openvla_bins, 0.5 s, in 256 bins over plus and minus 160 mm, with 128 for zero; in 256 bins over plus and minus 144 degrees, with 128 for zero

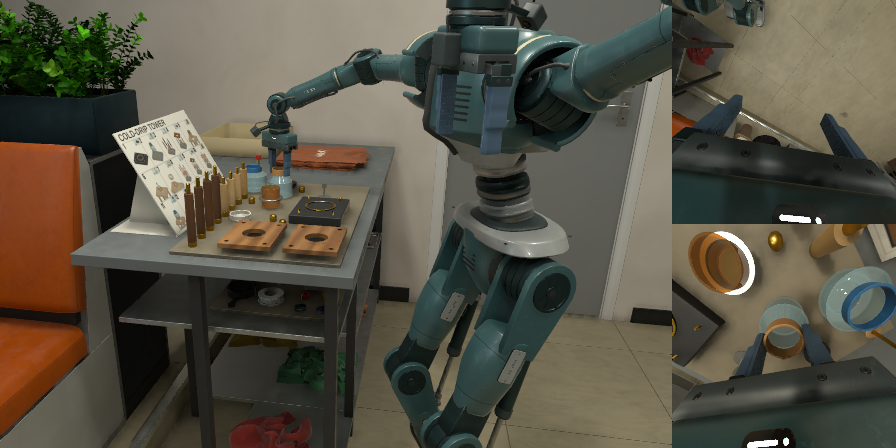R -176 -167 1748, -2 94 34, -78 -23 58, 49. L 155 -109 666, -2 94 34, 24 33 -91, 110. Base. Camera 534, 2 -94 -34

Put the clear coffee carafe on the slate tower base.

148 88 84 128 128 128 90 128 128 128 128 128 128 255 128 128 128
